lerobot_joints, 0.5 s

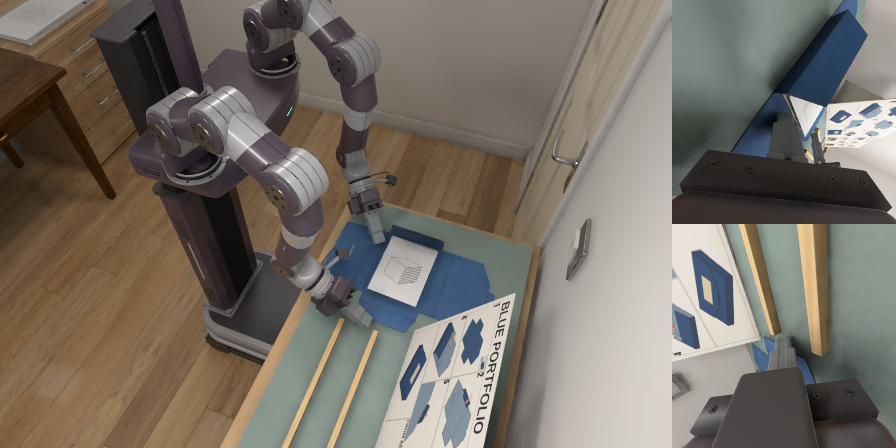R joints 17 63 32 103 -12 -69 85, 475 -273 30, 79 -4 -61, -61 2 -79, 0. L joints -23 53 50 86 -21 -61 -94, 429 -46 27, 55 -58 -60, 41 -44 80, 0. Torso joints 846. Base. Camera 623 -752 1012, -25 57 -79, 93 37 -2
{"right_j1.pos": 17.0, "right_j2.pos": 62.5, "right_j3.pos": 31.5, "right_j4.pos": 103.2, "right_j5.pos": -11.7, "right_j6.pos": -69.0, "right_j7.pos": 85.0, "right_grip.pos": 0, "left_j1.pos": -23.0, "left_j2.pos": 53.2, "left_j3.pos": 49.9, "left_j4.pos": 85.8, "left_j5.pos": -21.1, "left_j6.pos": -61.4, "left_j7.pos": -94.2, "left_grip.pos": 0, "t1.pos": 845.8, "forward.pos": 0.0, "left.pos": 0.0, "turn_left.pos": 0.0}

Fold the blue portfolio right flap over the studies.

{"right_j1.pos": 16.1, "right_j2.pos": 58.6, "right_j3.pos": 31.7, "right_j4.pos": 106.5, "right_j5.pos": -11.5, "right_j6.pos": -68.5, "right_j7.pos": 85.6, "right_grip.pos": 0, "left_j1.pos": -23.1, "left_j2.pos": 53.8, "left_j3.pos": 49.6, "left_j4.pos": 85.2, "left_j5.pos": -21.1, "left_j6.pos": -60.6, "left_j7.pos": -94.1, "left_grip.pos": 0, "t1.pos": 845.4, "forward.pos": -0.1, "left.pos": -0.1, "turn_left.pos": 0.0}
